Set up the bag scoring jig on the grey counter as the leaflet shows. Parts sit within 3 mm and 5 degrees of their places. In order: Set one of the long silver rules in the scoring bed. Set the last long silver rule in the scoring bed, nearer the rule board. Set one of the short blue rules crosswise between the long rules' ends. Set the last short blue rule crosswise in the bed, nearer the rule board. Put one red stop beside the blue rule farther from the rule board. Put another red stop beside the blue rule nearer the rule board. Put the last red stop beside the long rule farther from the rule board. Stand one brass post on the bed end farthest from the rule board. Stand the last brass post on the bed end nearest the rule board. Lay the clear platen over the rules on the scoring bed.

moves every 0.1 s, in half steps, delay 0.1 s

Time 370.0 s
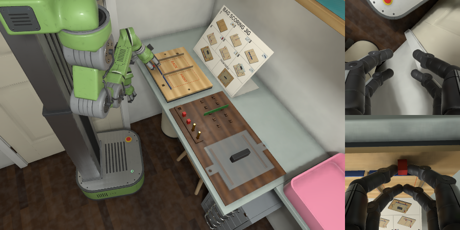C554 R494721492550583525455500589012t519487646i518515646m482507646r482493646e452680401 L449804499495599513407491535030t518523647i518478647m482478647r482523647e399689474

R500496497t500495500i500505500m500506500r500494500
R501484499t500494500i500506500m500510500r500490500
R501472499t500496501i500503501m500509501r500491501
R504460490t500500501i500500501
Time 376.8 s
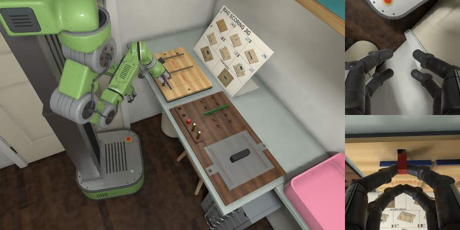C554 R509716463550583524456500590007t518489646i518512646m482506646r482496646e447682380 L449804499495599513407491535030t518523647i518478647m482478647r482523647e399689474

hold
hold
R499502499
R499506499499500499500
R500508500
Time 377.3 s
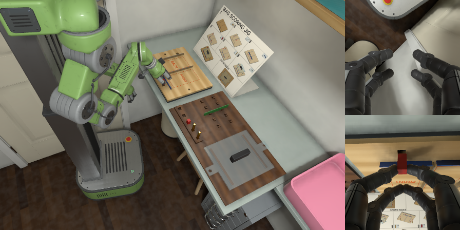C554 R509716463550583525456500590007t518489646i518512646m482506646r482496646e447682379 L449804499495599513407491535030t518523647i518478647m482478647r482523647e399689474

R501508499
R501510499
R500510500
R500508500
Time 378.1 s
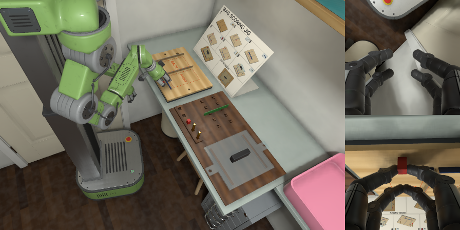C554 R509720463550583524456501590007t518489646i518512646m482506646r482496646e446683379 L449804499495599513407491535030t518523647i518478647m482478647r482523647e399689474

hold
hold
Rt500516492i500475488m500476486r500524486
R500502500t500506498i500491497m500491496r500509496
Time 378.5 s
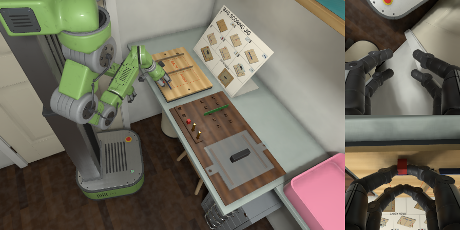C554 R509721463550583524456501590007t518489646i518512646m482506646r482496646e446683379 L449804499495599513407491535030t518523647i518478647m482478647r482523647e399689474

Rt500499500i500501500m500501500r500499500
Rt500499500i500501500m500501500
R500500500t500499500i500501500m500501500r500499500
R500496500t500498500i500502500m500502500r500498500
R500484500t500495500i500505500m500506500r500494500
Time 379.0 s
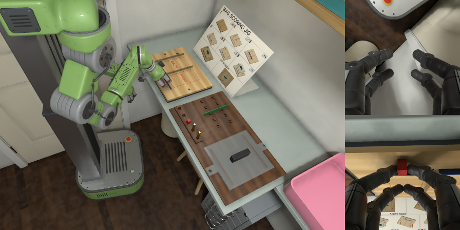C554 R509721463550583524456501590012t518486646i518514646m482508646r482494646e446683379 L449804499495599513407491535030t518523647i518478647m482478647r482523647e399689474

R500472497t500494500i500506500m500509500r500489500
R506462489500496500500t500497500i500503500
R511456480499490501500i500500501m500505500r500493500
R518462467496482501500t500501500i500499500
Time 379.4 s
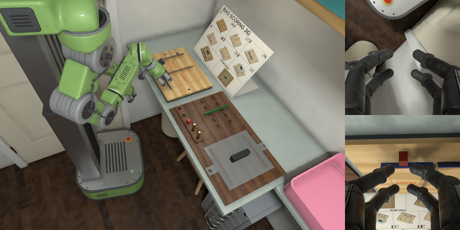C554 R509715462550583525455501589023t518481646i518520646m482516646r482485646e446682379 L449804499495599513407491535030t518523647i518478647m482478647r482523647e399689474

R522472460496474501500i500499500
R524484459496468501500
R522488460496464501500
R522492460493462501500
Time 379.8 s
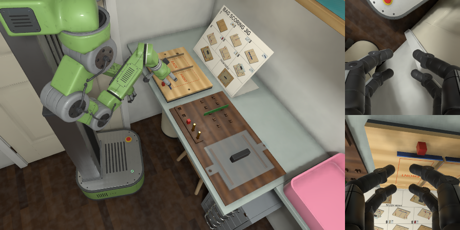C554 R514709454544584531439502579021t518482646i518519647m482518646r482482646e442680377 L449804499495599513407491535030t518523647i518478647m482478647r482523647e399689474

R521494462493462501500
R522496463494462503500
R522496463494462503500
R521498462494462500500
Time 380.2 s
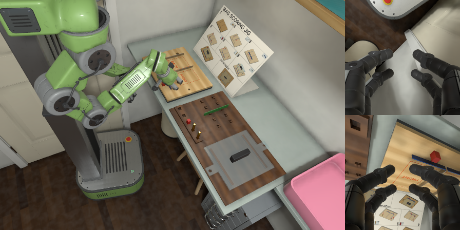C554 R518708446532586539419504559021t518482646i518519647m482518646r482482646e439679379 L449804499495599513407491535030t518523647i518478647m482478647r482523647e399689474

R519498460494462500500
R521500462494462503500
R521500462494462503500
R521500462493462501500
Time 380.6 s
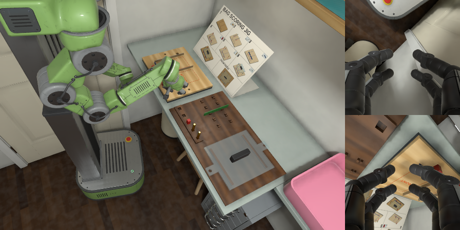C554 R522708438520588543406504533021t518482646i518519647m482518646r482482646e443679384 L449804499495599513407491535030t518523647i518478647m482478647r482523647e399689474

R519502460493462501500
R519502460493464501500
R519500460493464501500
R519500460494462503500
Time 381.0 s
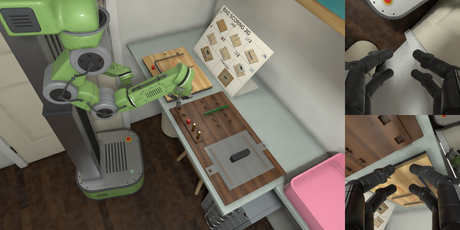C554 R525708431508590543400504509021t518482646i518519646m482518646r482482646e451677387 L449804499495599513407491535030t518523647i518478647m482478647r482523647e399689474

R519502460494462503500
R521504459493464501500
R521504459493464501500
R522508455493466501500e541470498
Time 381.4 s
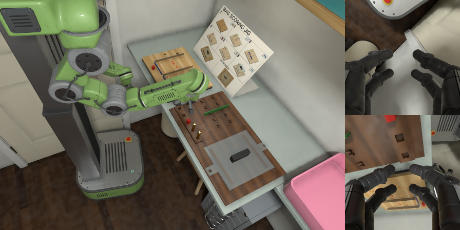C554 R530709421493592539403502477021t518482646i518519647m482518646r482482646e461673388 L449804499495599513407491535030t518523647i518478647m482478647r482523647e399689474

R522512452496470501500e537466497 Le507494501
R519520457496480501500e527482495
R515528467497490500500e518500496
R508526483e506506497
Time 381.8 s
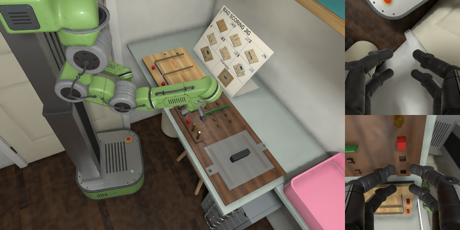C554 R535712411483593534410500457021t518482646i518519647m482518646r482482646e469668388 L449804499495599513407491535030t518523647i518478647m482478647r482523647e400688474

R501520496e499508499
R497512500e497506500
Re497502500
hold
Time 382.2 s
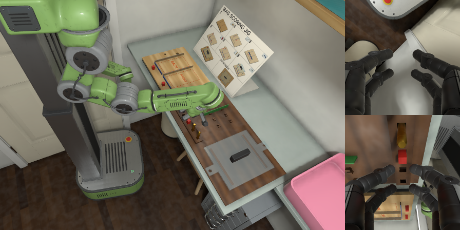C554 R536716409483593533410500455021t518482646i518519647m482518646r482482646e470669387 L449804499495599513407491535030t518523647i518478647m482478647r482523647e399689474

hold
R500506500
R500514500
R499522501
